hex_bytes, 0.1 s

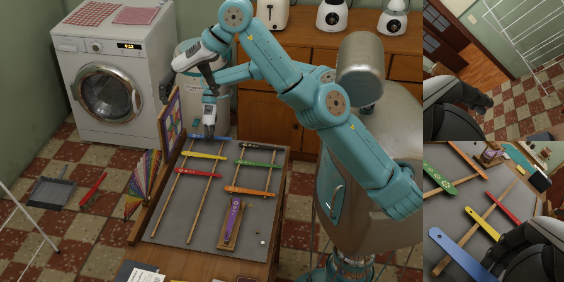R -49 1182 1471, 1 100 -3, -21 -3 -98, 18, tips 15 30 124, 24 62 125, 7 63 125. L -72 589 892, 0 100 0, 99 0 12, 96, tips 15 12 123, 21 -106 124, 4 -106 125. Base. Camera 1225, -3 63 77, 100 4 0

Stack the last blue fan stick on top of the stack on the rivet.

8658FD7A9800800800F7C800800800800800800800800800800800800800800800000800800800800800800800800800800800800
